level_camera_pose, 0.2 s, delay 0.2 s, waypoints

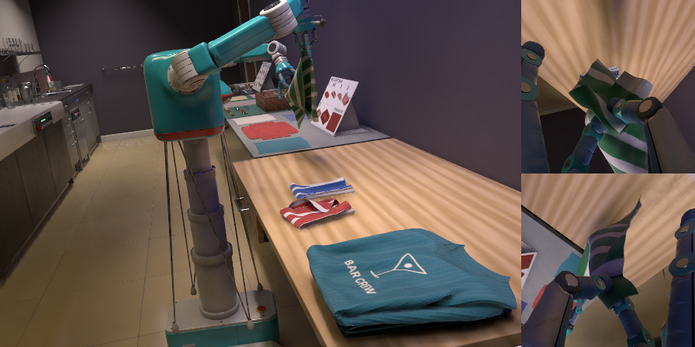R 166 82 1820, 8 97 23, -100 8 -2, 0, tips 0 -5 120, 83 0 119, 0 4 120, -79 0 121. L 106 247 2068, 19 77 -61, 75 29 60, 0, tips 0 8 122, 76 0 121, 0 -3 120, -75 0 122. Base. Camera 1357, -3 29 96, 99 11 0
R541521705508597523400508498000t500500500i500500500m500500500r500500500 L527562767519577439575529560000t500500500i500500500m500500500r500500500 B500500500

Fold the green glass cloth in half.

R541517707506598517401508489000t500521482i503500498m500469470 L527565765518575436578528556000t500474479m500531470r499500501
